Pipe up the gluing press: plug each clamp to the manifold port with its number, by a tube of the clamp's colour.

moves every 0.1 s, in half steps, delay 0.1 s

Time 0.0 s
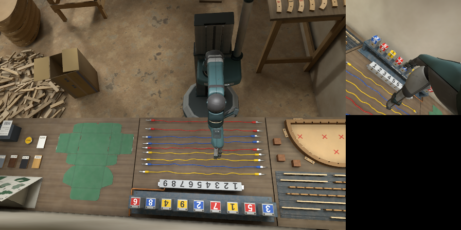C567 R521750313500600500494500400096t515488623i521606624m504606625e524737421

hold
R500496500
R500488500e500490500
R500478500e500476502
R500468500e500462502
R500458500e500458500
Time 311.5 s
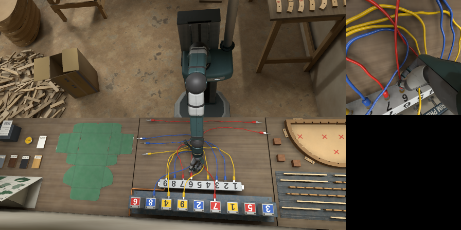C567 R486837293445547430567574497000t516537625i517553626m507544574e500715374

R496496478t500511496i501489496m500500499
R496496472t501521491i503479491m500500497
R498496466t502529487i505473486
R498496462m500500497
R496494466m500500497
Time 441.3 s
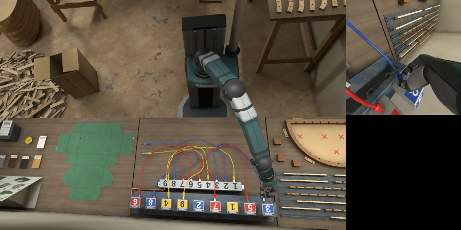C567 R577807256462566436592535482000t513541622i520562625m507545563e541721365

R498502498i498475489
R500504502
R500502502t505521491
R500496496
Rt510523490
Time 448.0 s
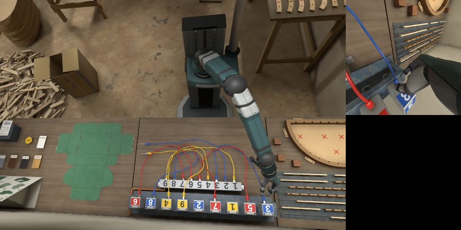C567 R580801263466561428589546497012t515528624i515565626m507544574e542712370

R456450566498506496500
R422474566498514494500
R402494560498518492500
R396502556496520492500
R396504556496520492500
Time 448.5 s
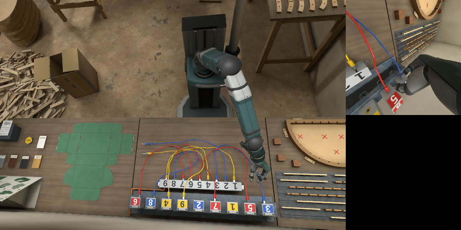C567 R562794279462560430590540485012t515528624i515565626m507544574e532694382

R394504554498522492500
R394504554498522492500
R394504552496522494500
R392506552496524494500
R392506552496526492500
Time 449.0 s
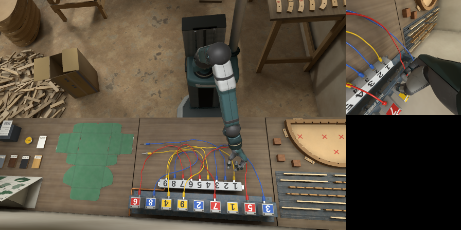C567 R536795294453561436588533467012t515528624i515565626m507544574e522685391

R390508550496526492500
R390508548494528494500
R388510546494528494500
R388512544494530494500
R388514540494532492500
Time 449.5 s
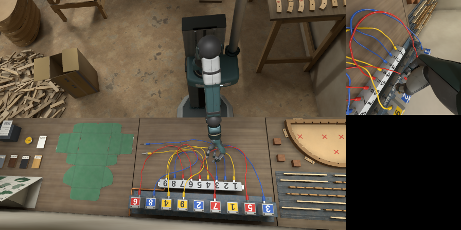C567 R508798306443562446579525445012t515528624i515565626m507544574e513681396

R386516538494532492500
R384520536494532494500
R384520534492532494500
R384522532492534494500
R384522532492534494500
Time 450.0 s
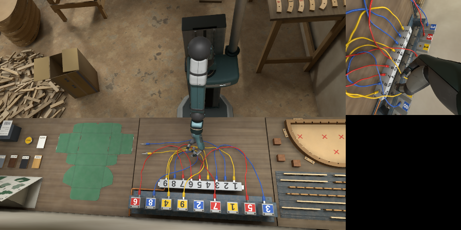C567 R480802316433563460562516423012t515528624i515565626m507544574e503682395

R384522532490534496500
R384520532490534496500
R384522534490532496500
R386522532490532496500
R384522532490532496500
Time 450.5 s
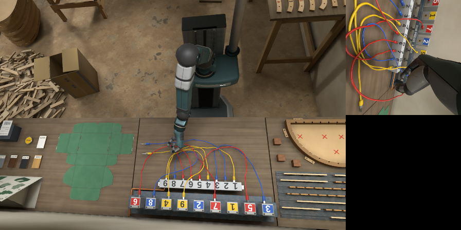C567 R452808324427563474537506407012t515528624i515565626m507544574e490687391

R384524532490532496500
R388532534490530498500
R392540534490528500500
R396550532492526500500
R402558532494524498500
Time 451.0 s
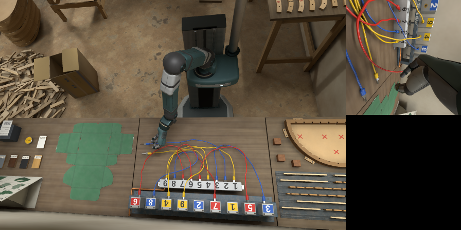C567 R424817333424564488513497401012t515528624i515565626m507544574e474697388

R416564528494520500500
R430562524496516500500
R446556520498512500500
R458548518498510500500
R470538514
